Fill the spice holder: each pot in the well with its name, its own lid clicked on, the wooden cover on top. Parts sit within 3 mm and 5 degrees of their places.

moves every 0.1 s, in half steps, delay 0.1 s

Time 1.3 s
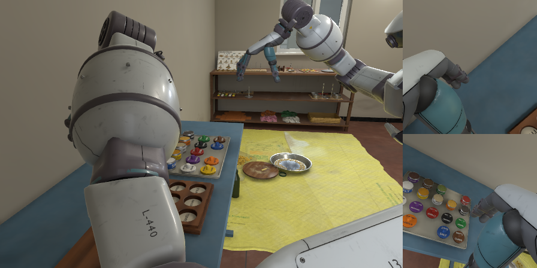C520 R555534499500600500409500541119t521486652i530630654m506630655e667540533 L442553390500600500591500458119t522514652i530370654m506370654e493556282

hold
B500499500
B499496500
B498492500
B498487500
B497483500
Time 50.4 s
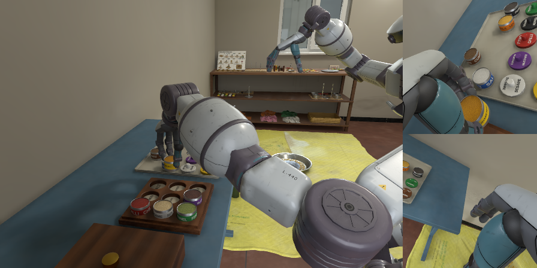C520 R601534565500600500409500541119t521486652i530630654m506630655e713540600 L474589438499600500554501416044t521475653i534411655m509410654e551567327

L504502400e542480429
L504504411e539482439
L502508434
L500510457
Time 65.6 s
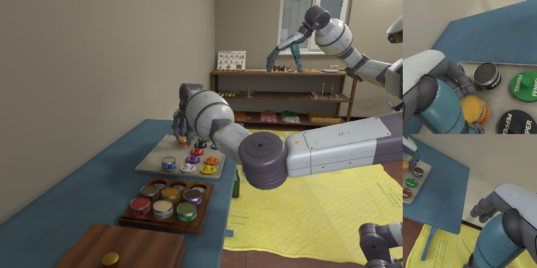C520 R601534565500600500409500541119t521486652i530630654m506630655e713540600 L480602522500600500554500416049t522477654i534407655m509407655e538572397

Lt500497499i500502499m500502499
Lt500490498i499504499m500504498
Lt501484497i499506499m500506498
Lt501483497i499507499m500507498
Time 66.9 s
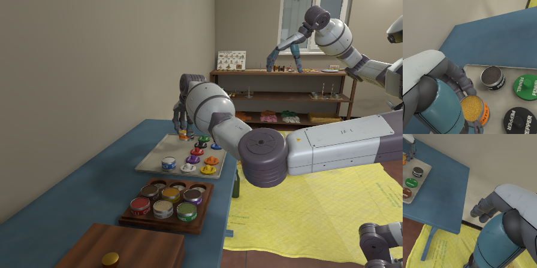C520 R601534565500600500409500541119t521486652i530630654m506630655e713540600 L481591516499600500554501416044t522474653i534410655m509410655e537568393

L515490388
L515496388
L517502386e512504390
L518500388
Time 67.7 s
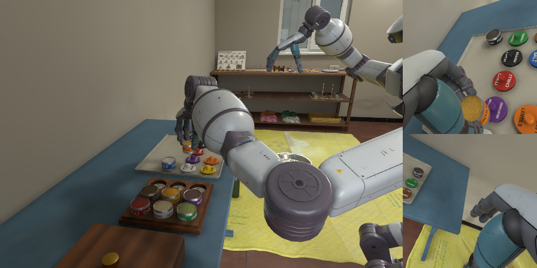C520 R601534565500600500409500541119t521486652i530630654m506630655e713540600 L488589471499600501554501416044t522475653i534410655m509410655e542570351

L517500386e537484399
L517502386
L517500386
L516502389
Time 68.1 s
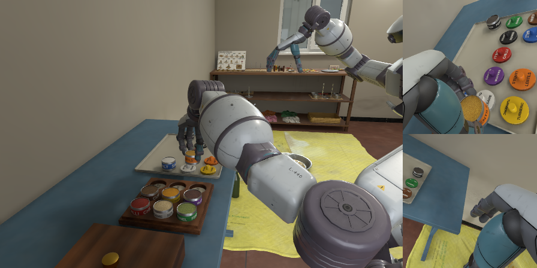C520 R601534565500600500409500541119t521486652i530630654m506630655e713540600 L491589449499600500554501416044t521475653i534410655m509410655e550568330

L513502396
L512506409
L509508430
L508510454
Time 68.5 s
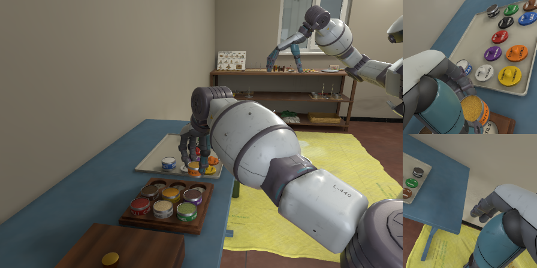C520 R601534565500600500409500541119t521486652i530630654m506630655e713540600 L495590429499600500554501416044t521475653i534410655m509410655e561565312

L503508479
L500504493
hold
hold
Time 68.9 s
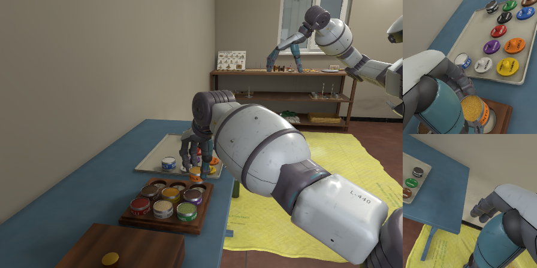C520 R601534565500600500409500541119t521486652i530630654m506630655e713540600 L495591424500600500554501416044t521475653i534410655m509410655e565563307

L500514500
L499530498
L499542498e506504494
L498538501
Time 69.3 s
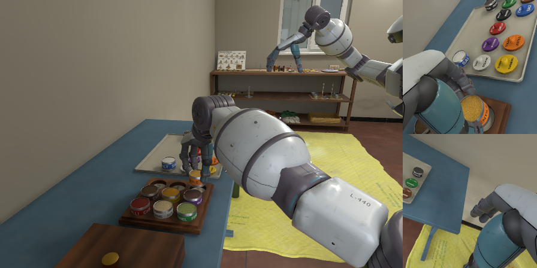C520 R601534565500600500409500541119t521486652i530630654m506630655e713540600 L495595424500600500554500416044t521475653i534410655m509410655e565564306

L500532500
L500526500
L500516500
L500506500
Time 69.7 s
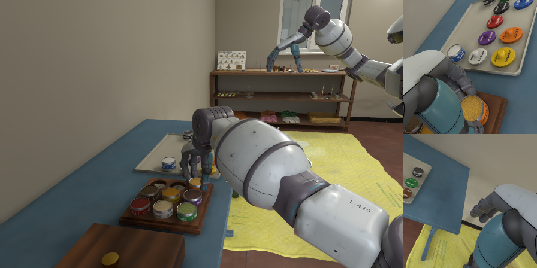C520 R601534565500600500409500541119t521486652i530630654m506630655e713540600 L495601424500600500554500416044t521475653i534410655m509410655e566565306

hold
hold
Lt501491499i500504499m500504499
Lt501500500i500501500m500501500
Lt500501500i500499500m500499500
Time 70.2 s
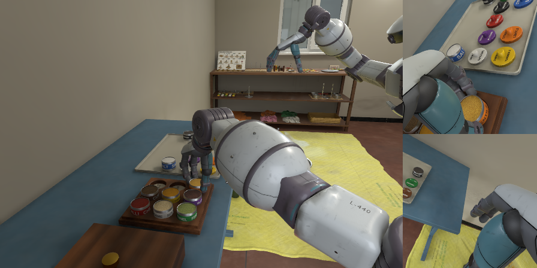C520 R601534565500600500409500541119t521486652i530630654m506630655e713540600 L495602424500600500554500416044t521475653i534410655m509410655e566566306

hold
Lt499500500i500499500m500499500
Lt500501500i500498500m500498500
Lt500504500i500494500m500495500
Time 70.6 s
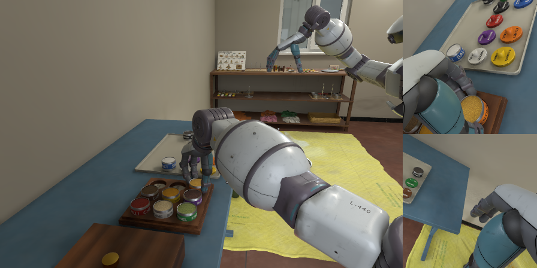C520 R601534565500600500409500541119t521486652i530630654m506630655e713540600 L495602424500600500554500416048t521477653i534409655m509409655e566566306

Lt500505500i500495500
Lt500503500i500497500
Lt500501500
L500490500t500501500i500499500m500498500
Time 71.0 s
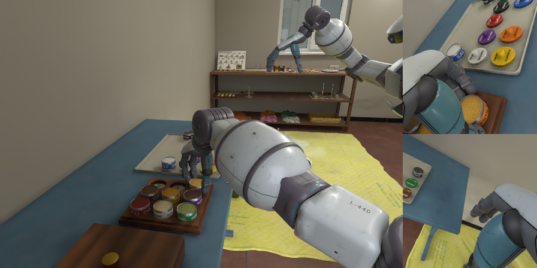C520 R601534565500600500409500541119t521486652i530630654m506630655e713540600 L495602424500600500554500416057t521481653i534404655m509404655e566566306

L500472500
L499454517
L495446544
L493456576
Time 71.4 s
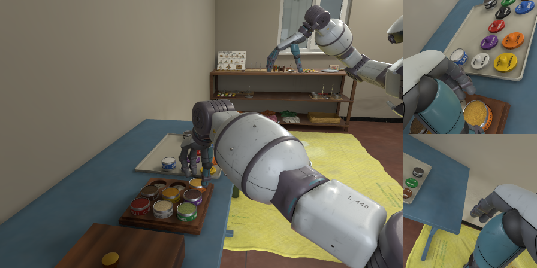C520 R601534565500600500409500541119t521486652i530630654m506630655e712540600 L495595426500600500554501416059t521482653i534403655m509402655e565565307

L491476599e443514585
L492494615e441516596
L489498619e444516601
L491500618e451518604
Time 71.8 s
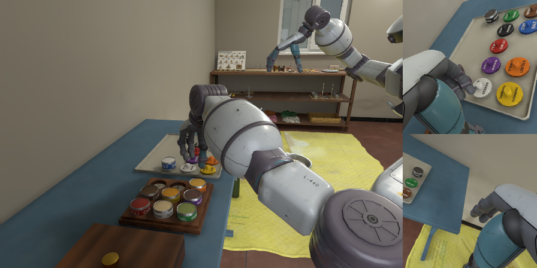C520 R601534565500600500409500541119t521486652i530630654m506630655e713540600 L493591443500600500554500416059t521482653i534403655m509402655e554567322

L490498616e456514605
L490500616e461510604
L491502618e465506607
L489500619e468502609
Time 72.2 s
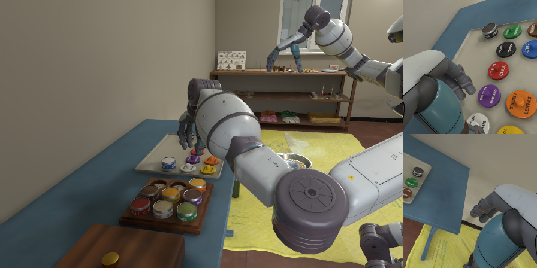C520 R601534565500600500409500541119t521486652i530630654m506630655e713540600 L491591467501600500554499416059t521482653i534403655m509402655e545570344

L491502618e473500608
L490500616
L490502616
L489500619
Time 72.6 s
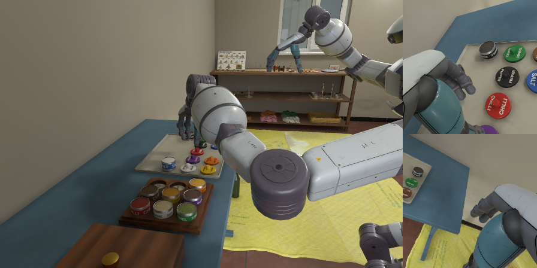C520 R601534565500600500409500541119t521486652i530630654m506630655e712540600 L488591494501600500554499416059t521482653i534403655m509402655e539570366

L489502619501498502500
L491500618e498482611
L490502616
L490502612
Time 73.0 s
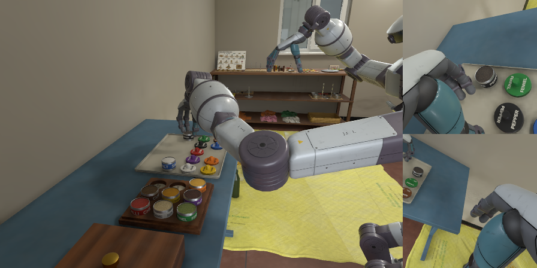C520 R601534565500600500409500541119t521486652i530630654m506630655e712540600 L486591518501600499555499416059t521482653i534403655m509402655e537568390

L490512605
L491516585
L495522558
L495520529
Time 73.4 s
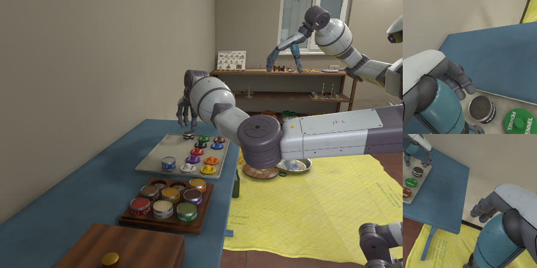C520 R601534565500600500409500541119t521486652i530630654m506630655e713540600 L484593538501600499555499416059t521482653i534403655m509402655e539565412

L497512509
hold
hold
hold
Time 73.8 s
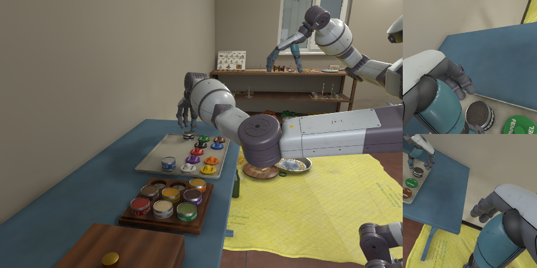C520 R601534565500600500409500541119t521486652i530630654m506630655e713540600 L484595540500600500555500416059t521482653i534403655m509402655e540566415

L498516501
L498532501
L500542500e501514494
L500534500
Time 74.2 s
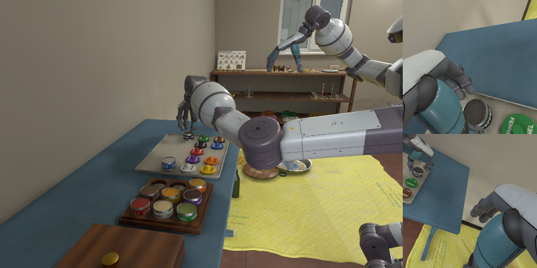C520 R601534565500600500409500541119t521486652i530630654m506630655e713540600 L484598541500600500555500416059t521482653i534403655m509402655e541567415

L500520500
L500508500
hold
Lt500498500i500502500m500502500
Lt500494500i500506500m500506500
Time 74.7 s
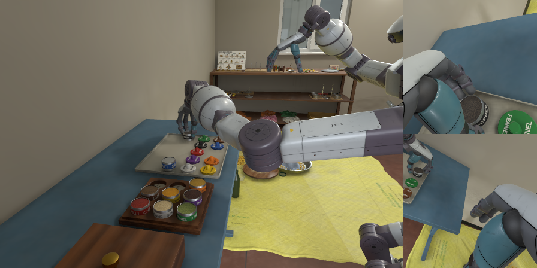C520 R601534565500600500409500541119t521486652i530630654m506630655e713540600 L484602541500600500555500416059t521482653i534403655m509402655e541569414

Lt500491500i500509500m500509500
Lt500495500i500506500m500506500
Lt500496500i500506500m500506500
Lt500497499i499503499m500502499
Lt501490498i499505499m499504498
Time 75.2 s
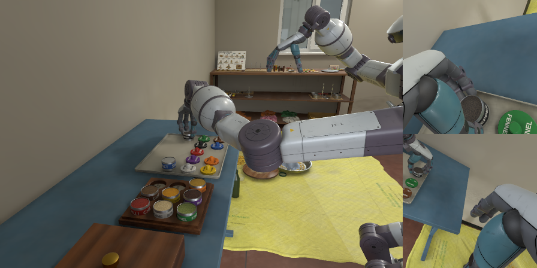C520 R601534565500600500409500541119t521486652i530630654m506630655e713540600 L484602541500600500555500416046t521476654i534410655m509409655e541569414

Lt501483496i499507498m499506497
Lt502482497i499508499m499507498
Lt501483497i499509498m500508498
Li499510498
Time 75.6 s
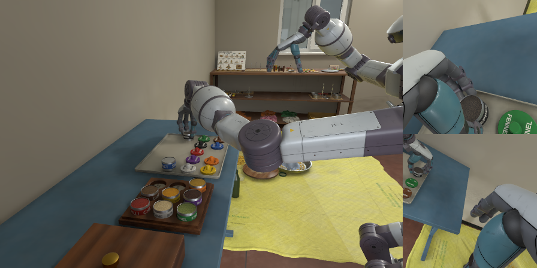C520 R601534565500600500409500541119t521486652i530630654m506630655e713540600 L484603541500600500555500416044t521475653i534410655m509410654e541569414

hold
hold
L500482500
L499462496
L499440477
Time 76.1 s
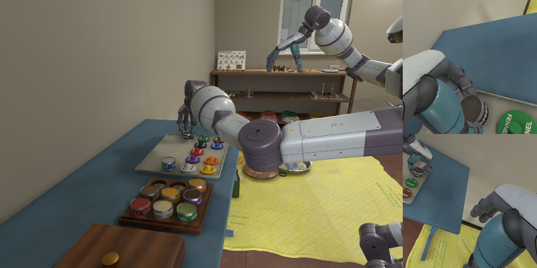C520 R601534565500600500409500541119t521486652i530630654m506630655e713540600 L484602541500600500555500416044t521475653i534411655m509410654e541569414

L498438449
L494450418
L494472396e483502404
L492490386e487508392
